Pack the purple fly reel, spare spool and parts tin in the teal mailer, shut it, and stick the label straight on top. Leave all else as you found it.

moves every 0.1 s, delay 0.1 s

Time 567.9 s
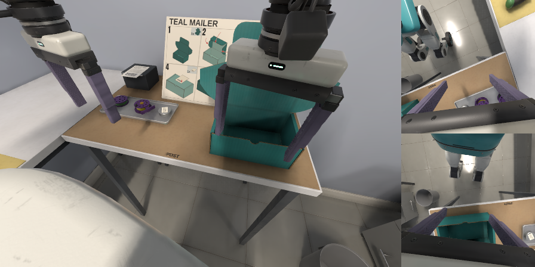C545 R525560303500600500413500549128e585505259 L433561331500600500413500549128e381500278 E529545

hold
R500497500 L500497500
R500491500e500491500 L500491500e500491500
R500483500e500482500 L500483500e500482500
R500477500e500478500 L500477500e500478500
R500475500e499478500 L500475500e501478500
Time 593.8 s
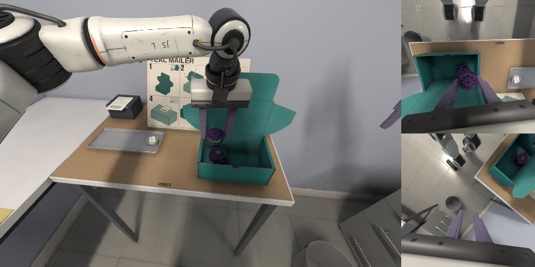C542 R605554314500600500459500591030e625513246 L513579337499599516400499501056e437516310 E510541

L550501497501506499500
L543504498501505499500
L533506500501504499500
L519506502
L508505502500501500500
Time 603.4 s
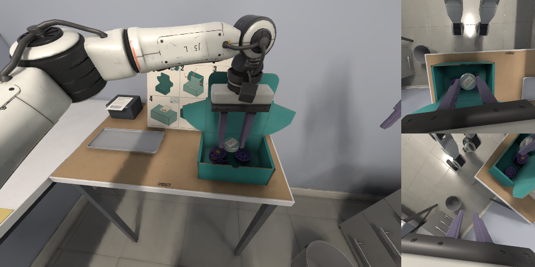C542 R604554314500600500459500591030e625513246 L524581329499600499400499503048e450520311 E510541

L513506500501505499500
L504503500
L500501500500501500500
hold
hold
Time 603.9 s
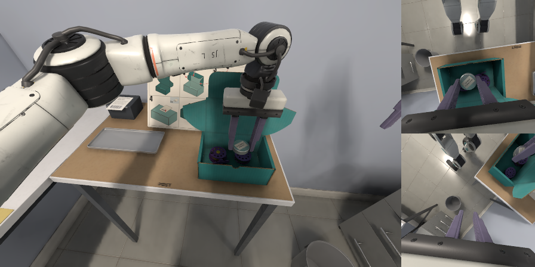C542 R604554314500600500459500591030e625513246 L529584329500600500401500510048e457522310 E510541

L500509499
L499519499
L499529500
L500535500
L500537500
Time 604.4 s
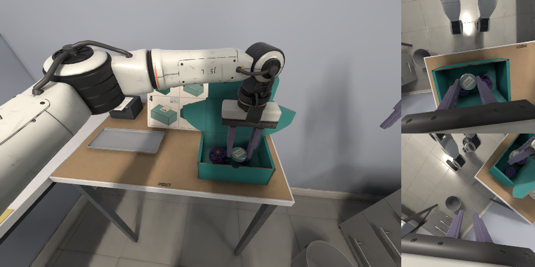C542 R605554314500600500459500591030e625513246 L529593329500600500401500511048e456526311 E510541

L500534500
L500526500e500510501
L500518500
L500511500
L500506500
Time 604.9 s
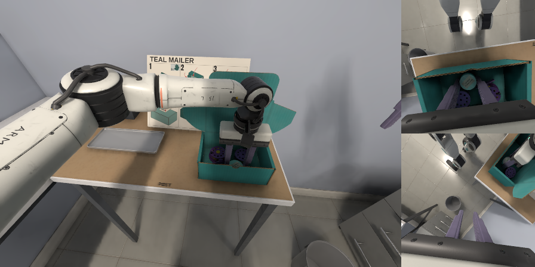C542 R605554314500600500459500591030e625513246 L529608329500600500401500510048e456533312 E510541

L500502500
hold
hold
R491500508500503500500 L500500500500500500511
R481501517500506500500 L500499500
R470501527500511500500 L500493500
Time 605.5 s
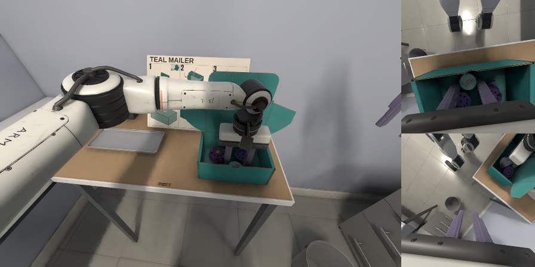C542 R602554316500600500462500593030e624512248 L529609329500600500401500510048e456534312 E510541

R463501533500515500500 L500485500
R460501536500516500500 L500472500
R459501536501517500500 L499461500
R460501536501517500500 L499455501500497500500
R461501535501516500500e461493530 L498455500500493500500
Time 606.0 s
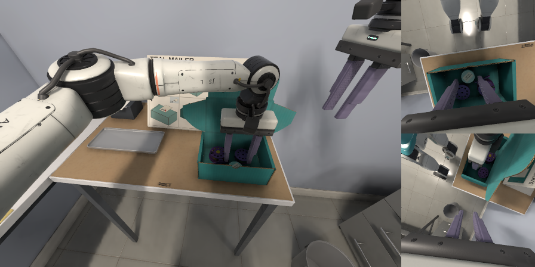C542 R583555332500600499488501599030e609508266 L529597329500600500401500510059e456528311 E510541

R466504530501513500500 L495459500500488500500
R474505523501510500500 L490465501500483500500
R486506514501506500500 L485471501499482500500
R495506506501503500500 L482475501499482500500
R499503502 L480478502500482501500
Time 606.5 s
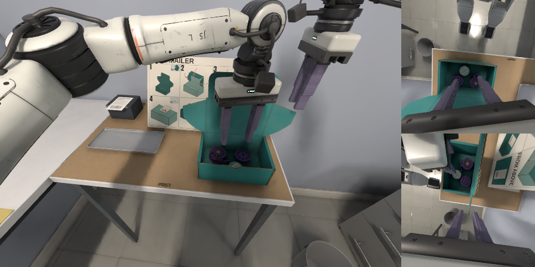C542 R567557347500600499510501599030e592507278 L524576329500600500401500486059e452517309 E510541

L479480502500482501500
L477482502500482500500
L476484503500482500500
L477486504499483500500
L477486505499483500500
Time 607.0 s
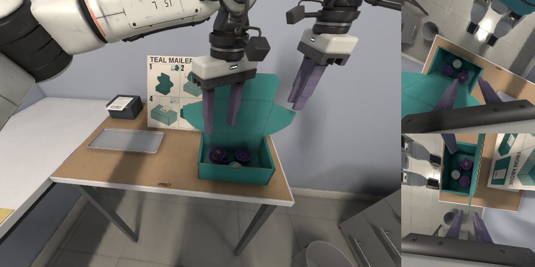C542 R567558347500600500511500599030e592508279 L511564331500600501414500449059e441511309 E510541

L477486505500482500500
L477487507500482501500e484490494
L477488509500482501500
L479488511500482500500
R500500500 L480489514500482500500
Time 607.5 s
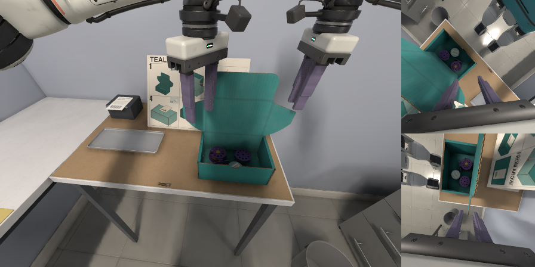C542 R567558347500600500511500599030e592508279 L498557335500600500436500423059e431507306 E510541

L481489518500482500500
L485491522500483500500
L488494525500483500500
L492499528500482501500
L495504529500483501500
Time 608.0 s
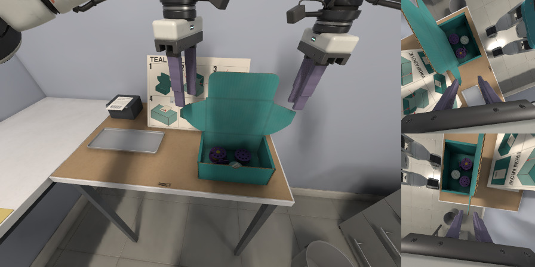C542 R567558347500600500511500599030e592508278 L489552346500600500467500406059e429505305 E510541

L498511524500485500500
L499515516501488500500
L499512508501493500500
L500506502501496500500
L501503500
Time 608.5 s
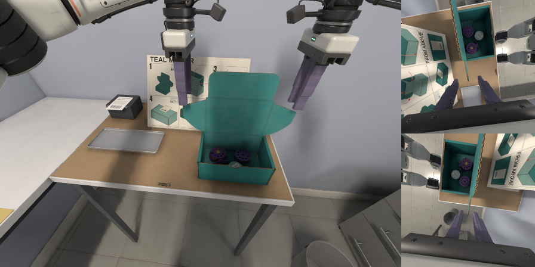C542 R567558347500600500511500599030e592508278 L488558356500600499488499401059e434508307 E510541

hold
L500500500
hold
R500501500500500500495 L500500500500500500466
R500506500 L500506500
R501513501 L500513500
R501521501 L500521500
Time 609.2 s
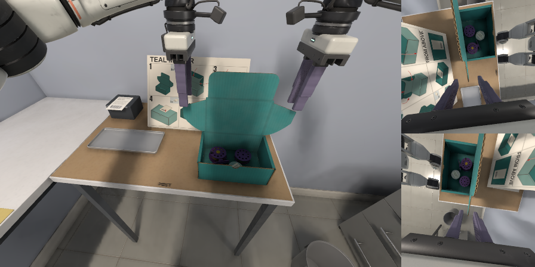C542 R567559347500600500511500599028e592508279 L489559356500600500489500401059e434509307 E510541

R500525500 L500525500
R500520500 L500519501
R500511500 L500511500
R500504500
L500501500
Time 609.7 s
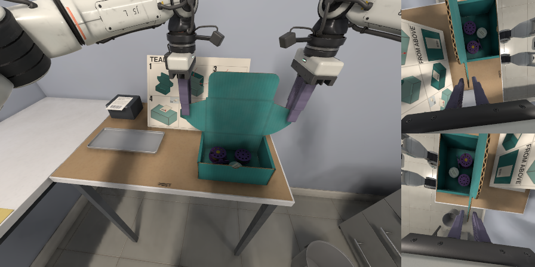C542 R567569347500600500511500599025e595512279 L489569356500600500489500401025e431513309 E510541

hold
R500500500
hold
hold
R500500500500500500475 L500500500500500500475
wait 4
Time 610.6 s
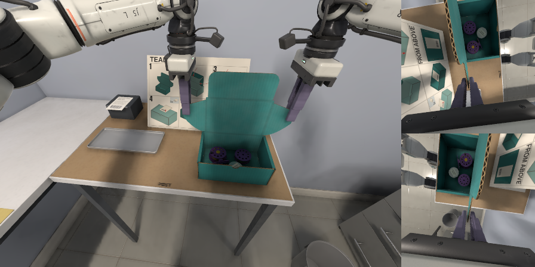C542 R567569347500600500511500599002e596513279 L489569356500600500489500401002e431513309 E510541

hold
R500500499500502500500 L500500499500498500500
R499500497500505500500 L500500497500495500500
R499500494500510500500 L500500494500490500500
R498500492500515500500 L500500492500485500500
R497500491500517500500 L500500491500482500500e495494497
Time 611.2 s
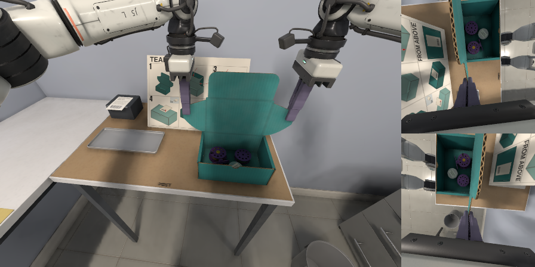C542 R567569346500600500519500598002e597512278 L488569354500600500498500400002e430513309 E510541

R497500491500518500500 L501500491499482500500e496493496
R496500491500518500500 L502500491499482500500e497495497
R495500492500518500500 L503500491499482500500
R495500492500518500500 L503500491499482500500
R494500492500518500500e501493496 L504500491500481500500
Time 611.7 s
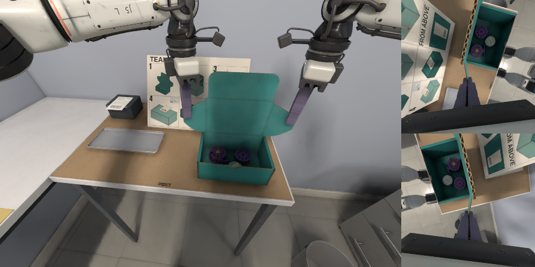C542 R565569341500600501551499586002e600510275 L489569349500600500532500405002e427510307 E510541

R494500493500518500500 L505500491500481500500
R493500493500518500500 L505499492499482500500
R493500494500518500500 L506499492499482500500
R492500494500518500500 L506500492500482500500
R492500495500518500500 L507500492500482500500
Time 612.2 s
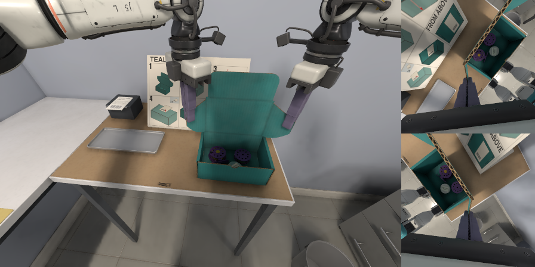C542 R562569337500600501575499566002e601508273 L491569345500600500560500420002e427508306 E510541

R492500495500518500500 L507500493499482500500
R491501495500518500500 L508500494500482499500
R491501495502518500500 L507501493502482499500
R491502495503518500500 L508501493503483499500
R491502495503518501500 L508501493503483499500
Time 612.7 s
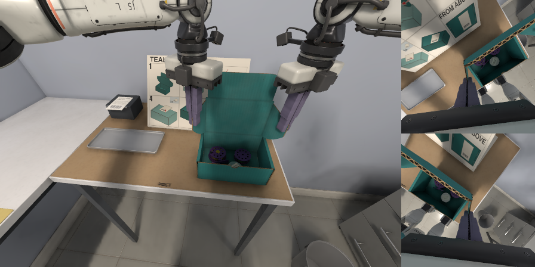C542 R557569335500600501593499536002e600506272 L495570341500600501584500446002e429506305 E510541

R491503495504517501500e501492495 L509502493503482498500
R491503495504517501500 L509502494504482498500
R490504495506517501500 L508503493505484498500
R491506495508516501500 L507505493508485497500
R494508493512511500500 L505507492511489497500
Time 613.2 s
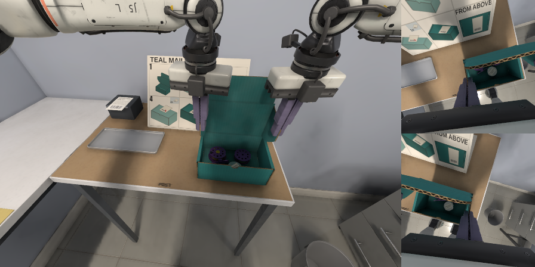C542 R552571332501599511600499499002e601502269 L500571337501599511598501480002e429503304 E510541

R497511491515506499500 L502510491514494497500e493487490
R498512490516502499500 L500511489516497497500
R499514490516501499500 L499512490516499498500
R500515491516501499500 L499514492516500499500
R500516492515500498500e504498494 L499514493515500499500
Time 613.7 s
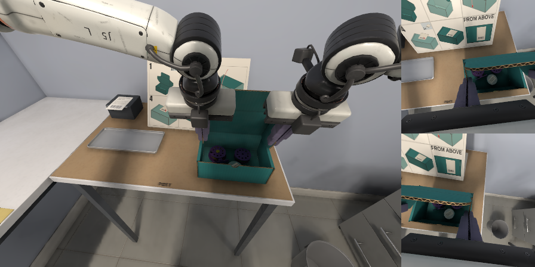C542 R549576328504591540599501488002e608499260 L502577333505591540600499491002e426495299 E510541

R500513493512500499500e501498497 L499512494512499498500
R499509495508500500500 L500508496508499499500
R500506497504500500500 L500504498504500500500
R500503499
L499500500
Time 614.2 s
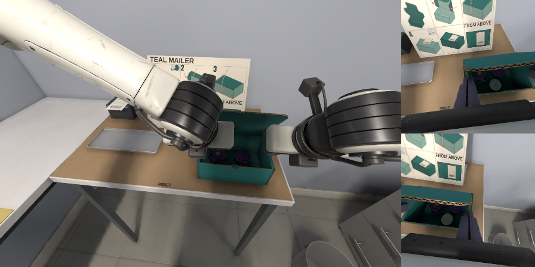C542 R549582325506581558599501488002e610499258 L501582330506581558600499491002e431493298 E510541

hold
L500500500
R500501500499500500540
R500501500499500500540
R500501499500500500540
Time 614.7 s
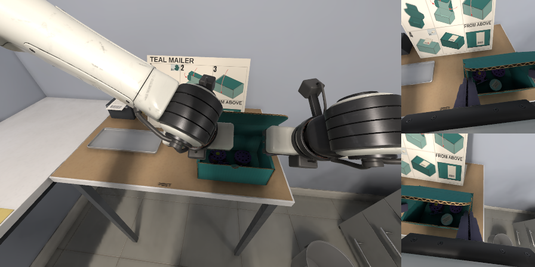C542 R549582325506581559599501489002e609499259 L501582330506581558600499490002e431493298 E510541

R500501499500500501540
R500500501500500500540
R500500501500500500540
R500500501500500500540
R501500500500500500540
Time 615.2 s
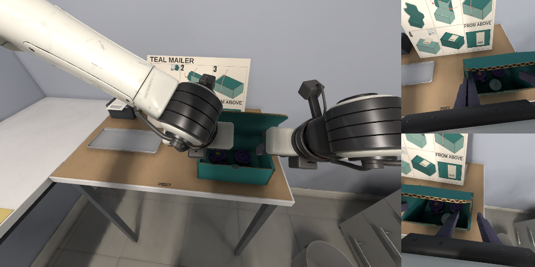C542 R549582324506581559599501489065e610500259 L501582330506581558600499490002e431493298 E510541

R500499500500500500534
hold
R500500501
hold
R500496497
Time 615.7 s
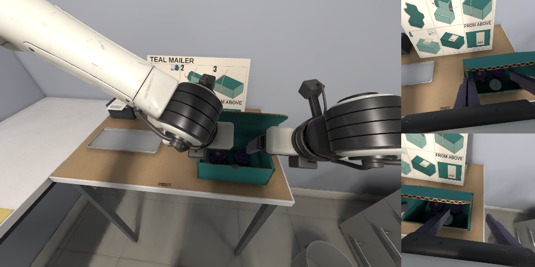C542 R549582325506581559599501489110e610500259 L501582330506581558600499490002e431493298 E510541

R499488491
R498478484499499499500
R498469479499496497500
R496464478498491494500e503483475
R495463481497487492500e500484477
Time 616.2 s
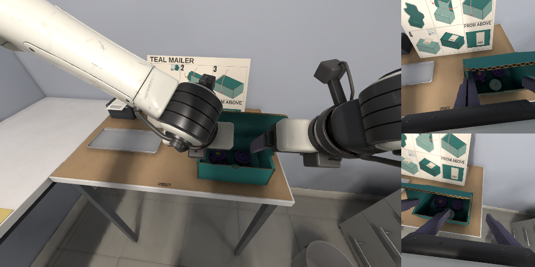C542 R548573318506581559600499491110e611496252 L501582330506581558600499490002e431493298 E510541

R494463488497485490500e499487483
R494465495497484490500e497490490
R493466501497484490500e494492496
R492468506497485490500e491491501
R491470511497485490500e488492505
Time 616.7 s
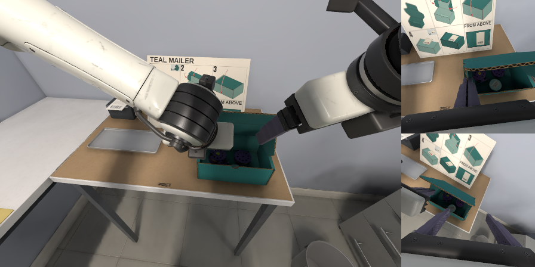C542 R545551313504583556595480523110e610489244 L501582330506581558600499490002e431493298 E510541

R491472515497484490500e487493509
R491475518497484490500e486494512
R491478522497485490500e483495515
R491483528498485490500e482497518
R491490532498484490500e481500521
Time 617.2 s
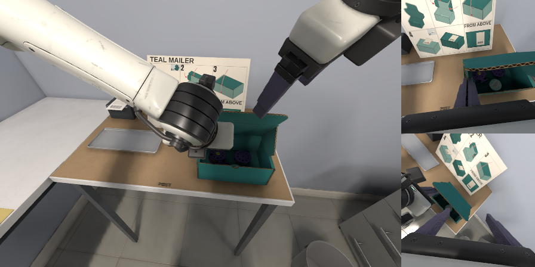C542 R539537323505586551579465551110e602485250 L501582330506581558600499490002e431493298 E510541

R492499532498485490500e483503522
R494511528498486491500e487506520
R496516515499490494500
R497515496
R498514485501499500500
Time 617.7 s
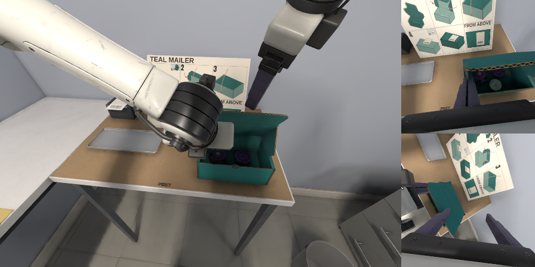C542 R536539336506587549559458569110e594487260 L501582330506581558600499490002e431493298 E510541

R499514483
R499515482
R498514481
R498512482 L499500500498499500500
R499510485
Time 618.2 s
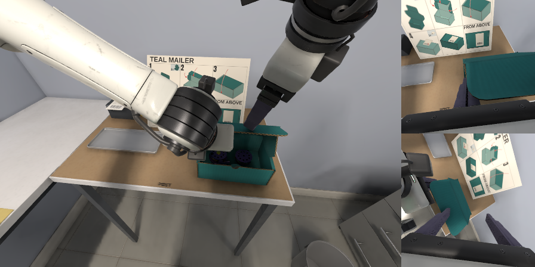C542 R535547326505586551558456568109e598487258 L502582329507580560599499489002e431493298 E510541

R499507490
hold
R500503496
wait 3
R499503495
R499504494
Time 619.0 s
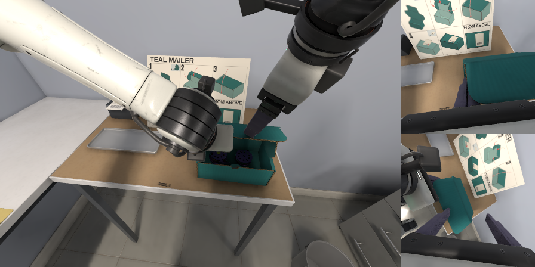C542 R535549324505586551559456568109e599487257 L501582329508580560599499489002e431493297 E510541

R499506492
R499507490
R499507490
R498507490
hold
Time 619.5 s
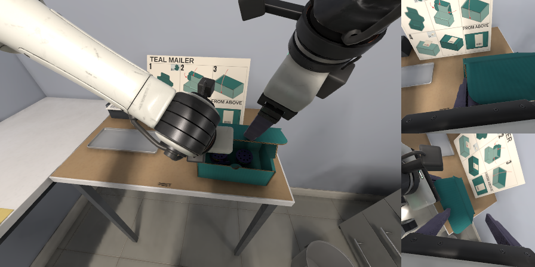C542 R534550322505585552559456567107e599487256 L502582329508578562599499488002e431492297 E510541

R499506493
hold
hold
L498500503494497501528
hold
hold
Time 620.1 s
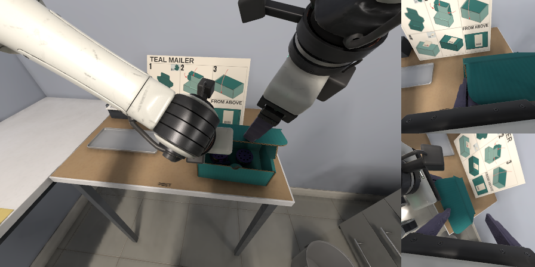C542 R534550321505585552559455567107e599487256 L502582329509578562599499487002e431492297 E510541

hold
R499503498
hold
L499497496
L499490491
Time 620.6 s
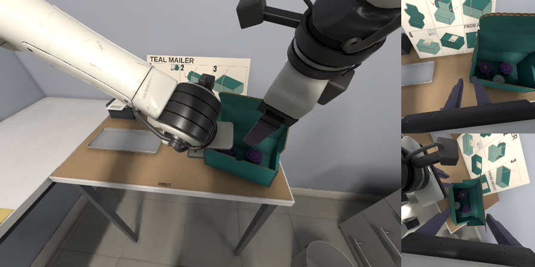C542 R534551320505587550558457569110e599487256 L501582330507581558600499490030e430493298 E510541

L493482488
L484477487
L473479492498500499500
L465483502495501498500e447504484
L467489518491502497500
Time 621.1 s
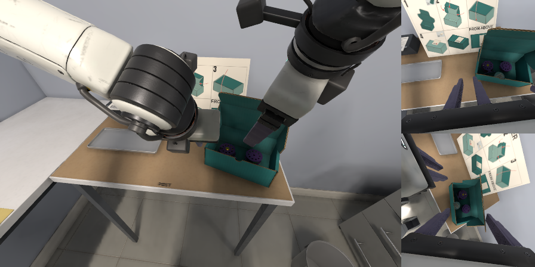C542 R534551320505587550558457569110e599487257 L492572325508582557599497490030e420489292 E510541

L477496534489503496500
L489503545488503496500
L499507548488503496500
L509510547488503496500
L518513544487504495500
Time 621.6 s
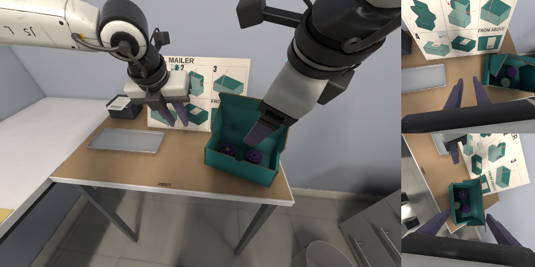C542 R534551320505587550558457569110e599487256 L484572346518592536598487486030e402501293 E510541

L526516539487504495500e535518527
L535518532488503495500
L542520523488503495500
L546522514488503495500
L549524507489503495500
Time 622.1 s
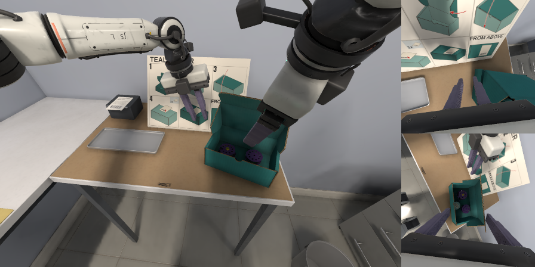C542 R534551320505587550558457569110e599487256 L502581363528595510595473486030e422513307 E510541

L550525501490503495500
L546525493493503497500
L540528484496502498500
L528525481
L515529477
